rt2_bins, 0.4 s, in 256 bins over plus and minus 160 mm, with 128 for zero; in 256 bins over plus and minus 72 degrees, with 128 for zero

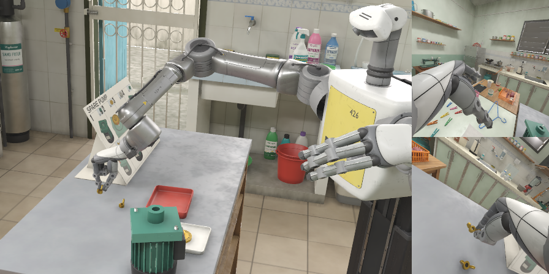R 725 -345 73, 13 0 -99, 85 -51 11, 0, tips 17 41 134, 18 56 135, 7 49 68, -11 46 60. L 434 414 490, 53 -58 -62, -84 -43 -32, 104, tips 9 10 133, 25 -112 135, 7 -113 135, -11 -113 131. Base. Camera 856 1054 818, -29 -88 -38, -96 29 6

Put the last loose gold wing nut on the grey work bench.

0 133 100 97 128 139 120 255 128 128 128 128 128 128 128 128 128 128 128 128 128 128 128 128 128 128 0 128 128 128 128 128 128 128 128 128 128 128 128 128 128 128
